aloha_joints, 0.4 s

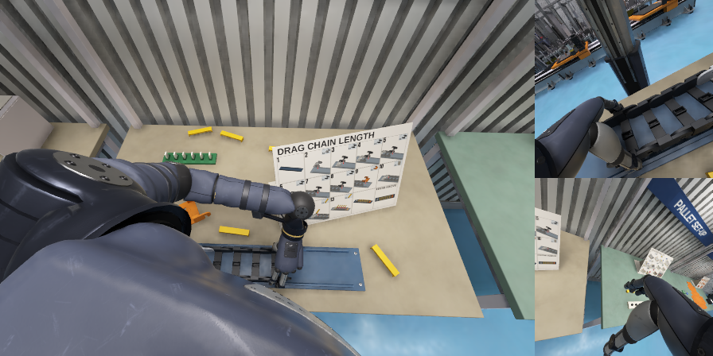R joints 89 98 -78 120 -99 65 -155, 440 -441 422, 0 0 -100, 100 0 0, 96, tips 15 -12 123, 21 106 124, 4 106 125, -13 107 122, -28 104 102. L joints 26 29 -72 98 72 -88 -83, 227 89 43, -12 19 -98, 85 53 0, 86, tips 14 3 125, 24 -98 126, 6 -98 126, -10 -43 56, -22 -42 51. Torso joints 923. Base. Camera 106 36 758, 43 28 -86, 55 -84 0
[0.456, 0.498, -1.259, 1.706, 1.261, -1.543, -1.443, 0.89, 0.014, 0.003, 0.125, 0.024, -0.098, 0.126, 0.006, -0.098, 0.126, -0.010, -0.043, 0.056, -0.022, -0.042, 0.051, 1.547, 1.704, -1.365, 2.091, -1.735, 1.132, -2.709, 1.00, 0.015, -0.012, 0.123, 0.021, 0.106, 0.124, 0.004, 0.106, 0.125, -0.013, 0.107, 0.122, -0.028, 0.104, 0.102, 0.923, 0.000, 0.000, 0.000]

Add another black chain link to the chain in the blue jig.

[0.450, 0.489, -1.265, 1.674, 1.254, -1.528, -1.465, 0.73, 0.017, -0.021, 0.127, 0.022, -0.084, 0.128, 0.006, -0.084, 0.125, -0.010, -0.043, 0.056, -0.021, -0.041, 0.051, 1.547, 1.703, -1.365, 2.089, -1.735, 1.132, -2.710, 1.00, 0.015, -0.012, 0.123, 0.021, 0.106, 0.124, 0.004, 0.106, 0.125, -0.013, 0.107, 0.122, -0.028, 0.104, 0.102, 0.922, 0.000, 0.000, 0.000]
